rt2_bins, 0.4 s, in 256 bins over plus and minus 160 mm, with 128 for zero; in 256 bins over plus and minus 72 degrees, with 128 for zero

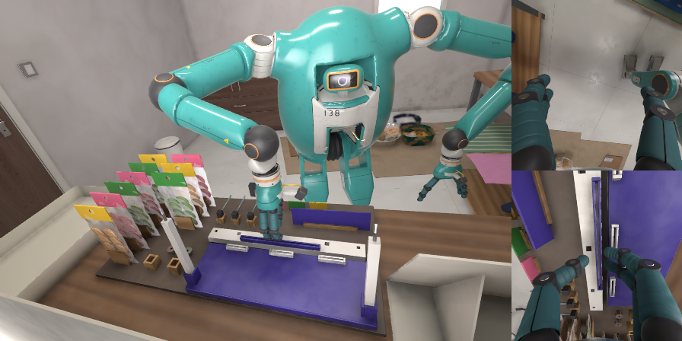R 445 -252 845, -2 0 -100, 96 -29 -1, 22, tips 0 -20 145, 12 18 146, -12 19 147. L 117 364 589, 0 0 -100, -1 -100 0, 126, tips 0 75 145, 12 -74 147, -12 -74 147. Base. Camera 909 -218 1298, -85 -10 -52, -1 98 -18

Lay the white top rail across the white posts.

0 127 128 126 128 128 128 212 128 128 128 128 128 128 128 128 128 128 128 128 128 128 128 0 128 128 128 128 128 128 128 128 128 128 128 128
